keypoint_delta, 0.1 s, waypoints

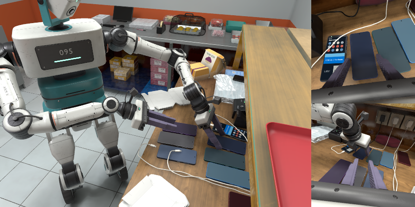R 76 563 651, 93 36 2, 2 0 -100, 30. L 294 663 665, 54 81 -23, -40 0 -92, 80. Camera 1452, 1 58 82, 100 -1 0

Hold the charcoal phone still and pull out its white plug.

R500499500499501500499501500 L500485505500500500500500501
